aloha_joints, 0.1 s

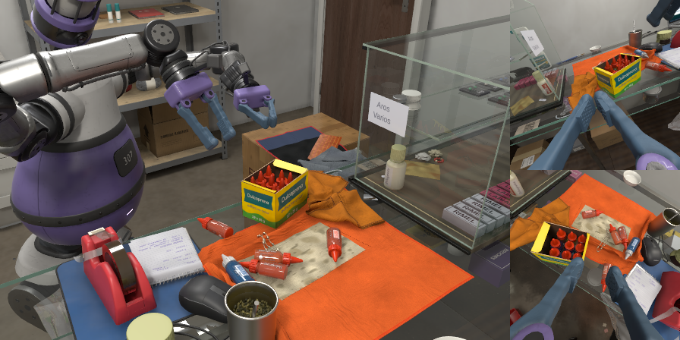R joints 145 47 -121 103 -94 82 74, 549 -326 175, 61 -29 -74, -42 -91 0, 34. L joints 93 22 -84 93 -129 26 43, 599 -98 115, 57 -80 -21, -81 -58 0, 2. Torso joints 114. Camera 806 -1128 564, -20 85 -48, 97 22 -1
[1.620, 0.380, -1.465, 1.631, -2.259, 0.451, 0.753, 0.02, 2.536, 0.820, -2.120, 1.801, -1.640, 1.427, 1.283, 0.34, 0.114]

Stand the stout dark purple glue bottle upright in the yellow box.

[1.620, 0.379, -1.465, 1.631, -2.259, 0.452, 0.754, 0.06, 2.539, 0.979, -2.142, 2.017, -1.803, 1.442, 1.386, 0.34, 0.114]
